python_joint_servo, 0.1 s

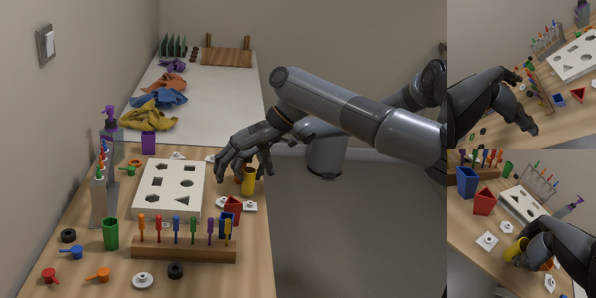R joints 8 46 -20 113 25 -69 36, 565 -290 74, -1 -1 -100, 100 -1 0, 32, tips 17 21 123, 26 70 124, 6 69 124, -13 41 63. L joints 90 42 -74 82 -115 73 -117, 631 -15 256, 0 0 -100, -100 0 0, 96, tips 17 13 122, 29 -106 123, 6 -107 125, -18 -107 121. Torso joints 653. Base. Camera 793 831 764, -11 -88 -47, -99 10 6
right.servo_j([0.140, 0.799, -0.353, 1.976, 0.440, -1.202, 0.620])
right.gripper.move(0.032)
right.move_thumb(0.017, 0.021, 0.123)
right.move_index(0.026, 0.070, 0.124)
right.move_middle(0.006, 0.069, 0.124)
right.move_ring(-0.013, 0.041, 0.063)
left.servo_j([1.571, 0.728, -1.289, 1.425, -2.015, 1.270, -2.045])
left.gripper.move(0.096)
left.move_thumb(0.017, 0.013, 0.122)
left.move_index(0.029, -0.106, 0.123)
left.move_middle(0.006, -0.107, 0.125)
left.move_ring(-0.018, -0.107, 0.121)
torso.move(0.653)
base.move(0.000, 0.000, 0.000)

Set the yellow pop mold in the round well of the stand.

right.servo_j([0.230, 0.803, -0.345, 1.943, 0.495, -1.255, 0.604])
right.gripper.move(0.017)
right.move_thumb(0.018, 0.032, 0.121)
right.move_index(0.025, 0.063, 0.123)
right.move_middle(0.006, 0.065, 0.123)
right.move_ring(-0.013, 0.041, 0.060)
left.servo_j([1.570, 0.727, -1.289, 1.421, -2.015, 1.268, -2.048])
